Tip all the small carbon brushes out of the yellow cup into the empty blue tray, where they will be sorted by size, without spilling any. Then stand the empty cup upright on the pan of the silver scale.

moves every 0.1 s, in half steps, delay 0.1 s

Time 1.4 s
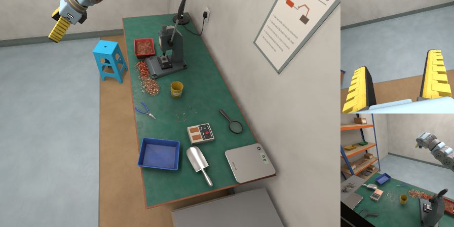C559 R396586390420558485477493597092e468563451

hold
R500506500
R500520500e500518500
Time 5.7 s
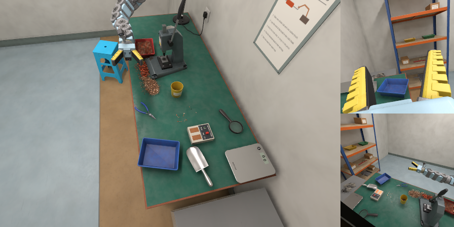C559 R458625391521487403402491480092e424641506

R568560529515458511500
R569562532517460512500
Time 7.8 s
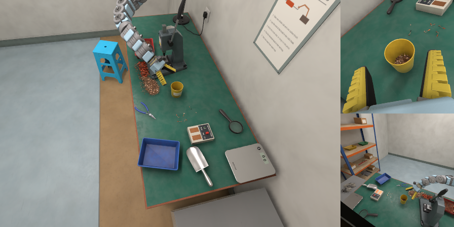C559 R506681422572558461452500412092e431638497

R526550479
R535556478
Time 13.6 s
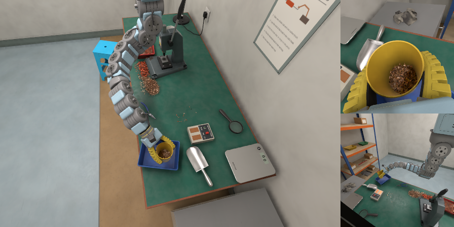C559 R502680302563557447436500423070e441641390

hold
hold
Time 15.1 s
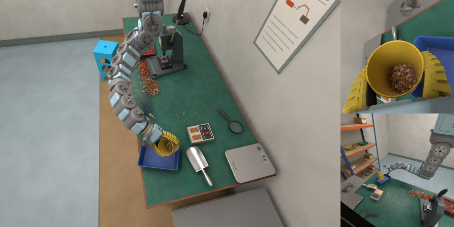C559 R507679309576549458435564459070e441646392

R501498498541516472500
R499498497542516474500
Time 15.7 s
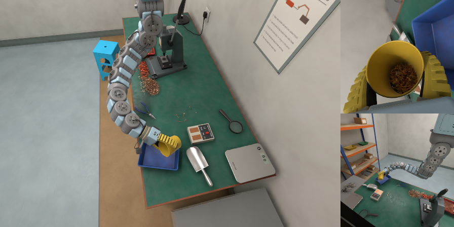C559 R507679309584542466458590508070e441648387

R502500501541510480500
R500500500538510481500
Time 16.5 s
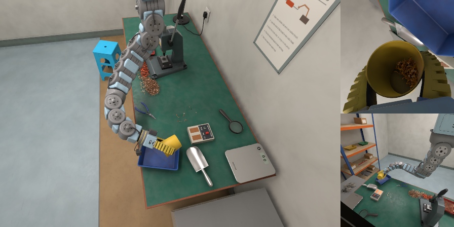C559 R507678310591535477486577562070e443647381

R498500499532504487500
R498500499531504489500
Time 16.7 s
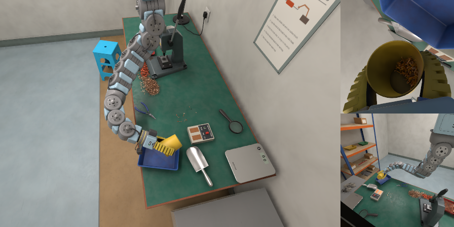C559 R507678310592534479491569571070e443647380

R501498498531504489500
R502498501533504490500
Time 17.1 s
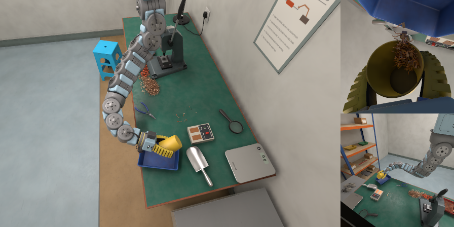C559 R507678310594530484499550587070e445646376

R501500503530502491500
R501500498528504493500e505500485
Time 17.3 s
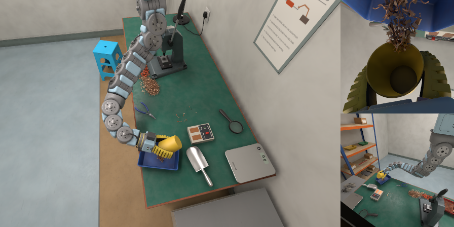C559 R507678310595528487502536593070e446645373

R501500498523502495500
R500498500514500496500
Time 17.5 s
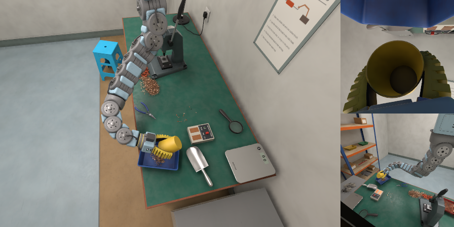C559 R507679310595527488504528596070e447645373

hold
R499502502502500501500
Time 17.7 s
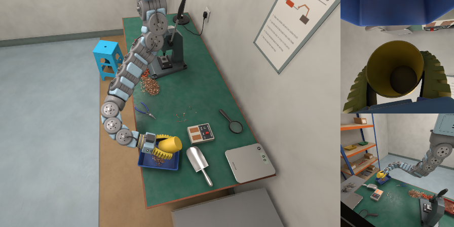C559 R507678310596527490504522597070e447645372

hold
hold
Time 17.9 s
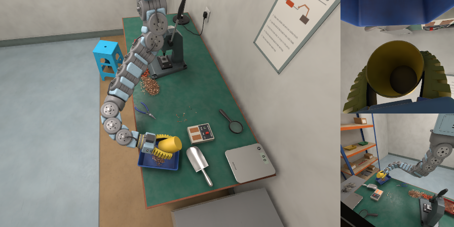C559 R507678310596527490504522598070e447645371

hold
hold
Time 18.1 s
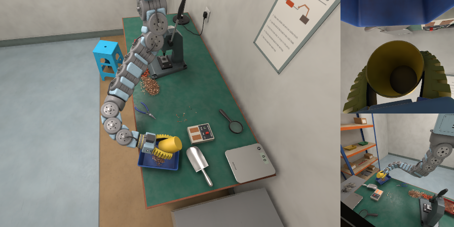C559 R507678310596527490504522598070e447645371

R507498498491498501500
R518496498482496504500
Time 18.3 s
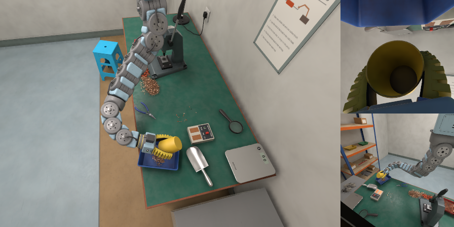C559 R507678310596527490504522598070e447645371

R533494496470494507500
R546494494456492511500
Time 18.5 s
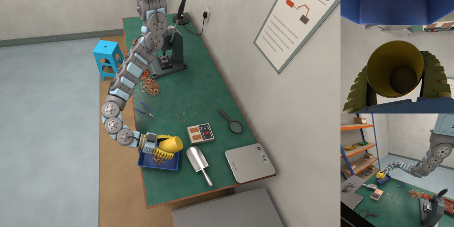C559 R509678310595528490502528596070e448645372

R556494491449490512500
R563496494447488514500
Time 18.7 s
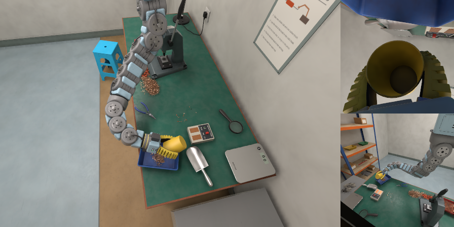C559 R514677309595530488498543590070e449646373

R566498493447490514500
R568500493446488516500
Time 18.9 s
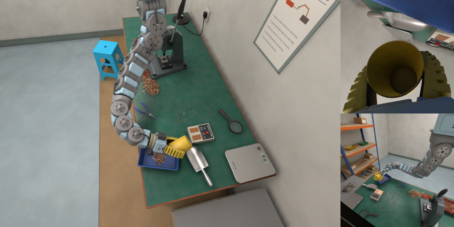C559 R521677308594532487491560579070e452647373

R570502492448488516500
R573502491448486516500
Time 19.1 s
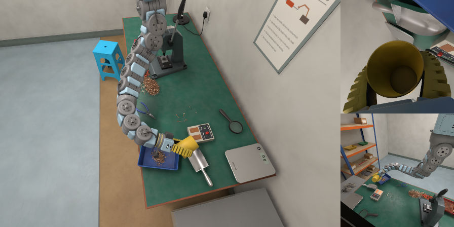C559 R528677308593534484483574565070e456648373

R577504492448484516500
R577504490450486517500
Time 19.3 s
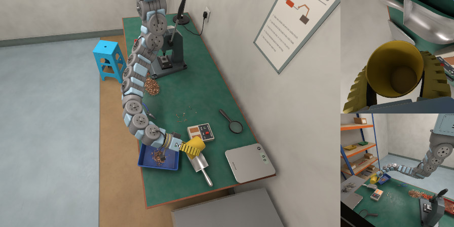C559 R537677307591537483475584548070e460648373

R577504490449486519500
R578506493449484519500
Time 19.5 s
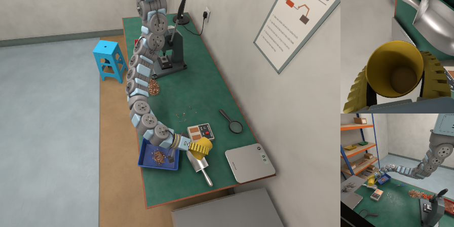C559 R545677306590538481468590529070e466649372

R579506491451482519500
R581506491451482521500
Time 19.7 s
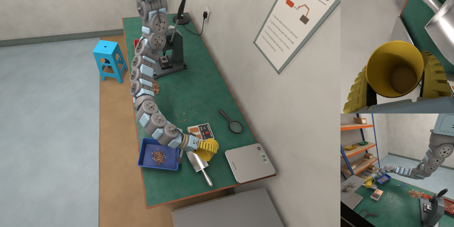C559 R554678305589541479460591509070e472649371

R579506491451482521500
R577508492452482522500
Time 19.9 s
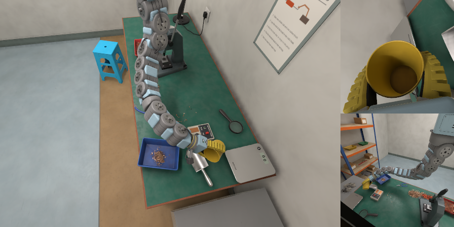C559 R563679304587543478453588488070e479648369

R575510491452480522500
R575510491452480522500
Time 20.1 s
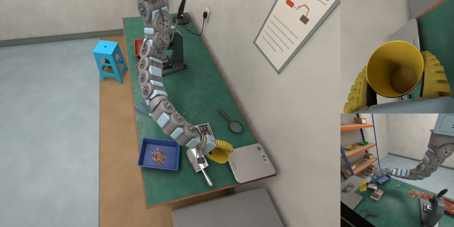C559 R571679303586546476449580469070e486647368

R571508490454480523500
R568510491454478524500
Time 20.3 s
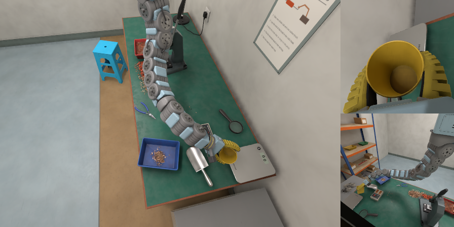C559 R580680302584548475446569451070e494647367

R565512495454476524500
R563512496456476525500
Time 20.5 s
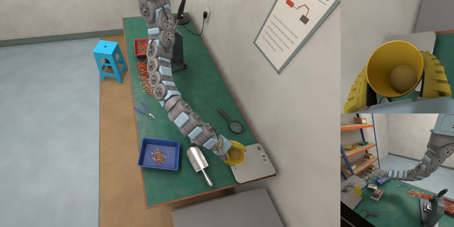C559 R587681301582550473446554435070e502645366

R558512492456476525500
R556512491456476525500
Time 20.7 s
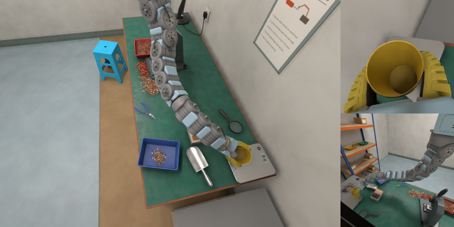C559 R594683301580553472449537422070e509644366

R557518494461478523500
R559524495468482521500
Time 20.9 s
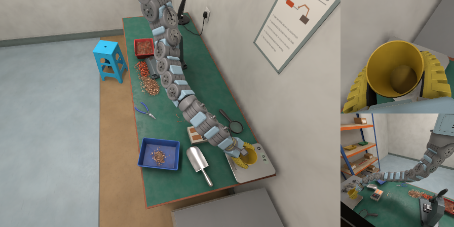C559 R600684300578555470454518413070e516642365

R550528496481490513500
R535530497
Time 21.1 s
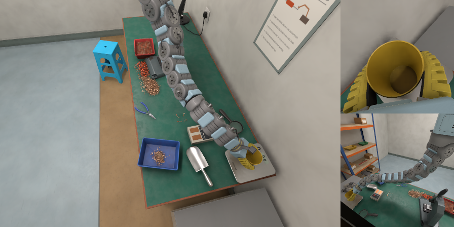C559 R607686299577556469460504408070e524641365

R518530498499500502500
R508530501
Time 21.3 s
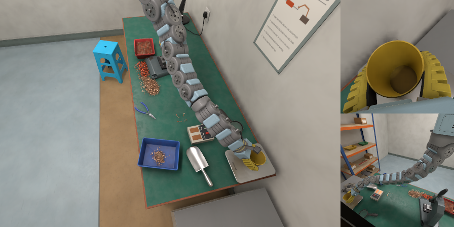C559 R612689299576557468462500408070e530640365

R502518501
R502510501
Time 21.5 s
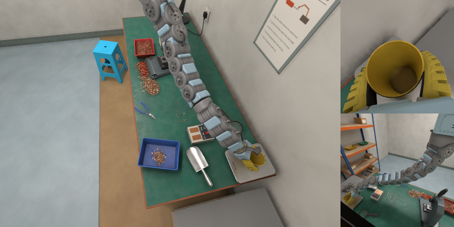C559 R612693299576557469462500408070e532640364

R500506500
hold
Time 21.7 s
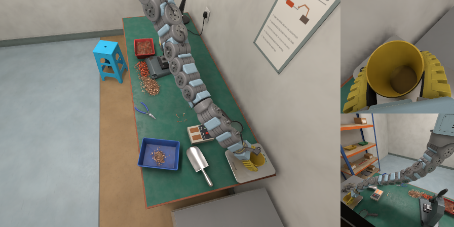C559 R613694299576557469462500408070e532640364

hold
R498504499500500500517
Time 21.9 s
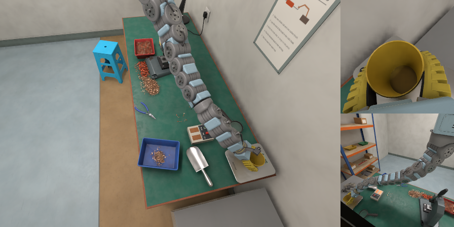C559 R613694299576557469462500408070e532640364

hold
hold
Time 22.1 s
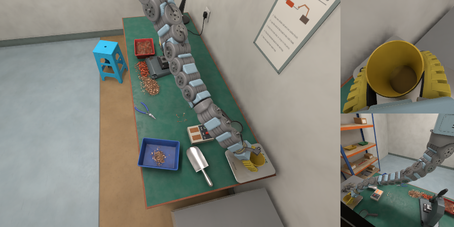C559 R613694299576557469462500407088e532640364

hold
R494498500
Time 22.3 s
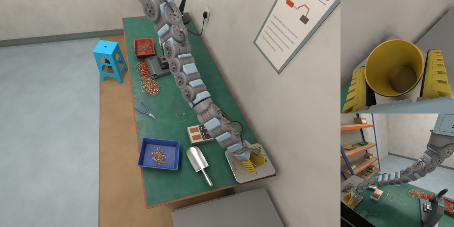C559 R613694299576557469462500408092e532640364

R485492506
R471480511501500503500
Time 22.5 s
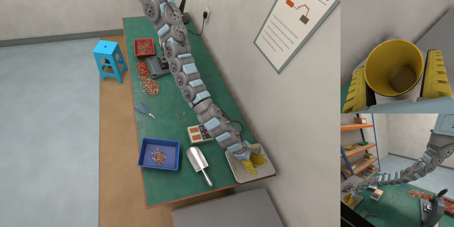C559 R612694299576557469462500408092e532640364

R458460519501500503500
R448448523503500509500
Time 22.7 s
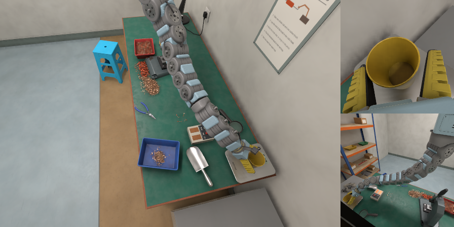C559 R609692300575558469462500408092e528641366

R445434526508498520500
R452422522513498525500
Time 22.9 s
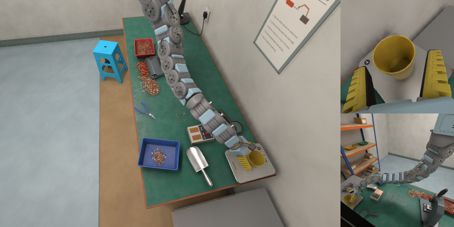C559 R603686302573561469461499408092e520641367

R456422517515498530500
R463434515513498530500
